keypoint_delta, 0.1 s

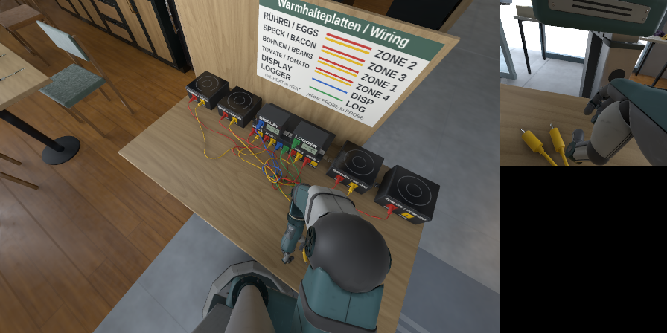R 167 748 39, 35 85 -40, -75 0 -66, 17, tips 17 25 106, 17 69 108, 6 43 75. Base. Head 108 62. Camera 1579, 0 88 47, 100 0 0

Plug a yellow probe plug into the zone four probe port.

R504500498496501496502501502t500502500i500498500m501500500 B500500500
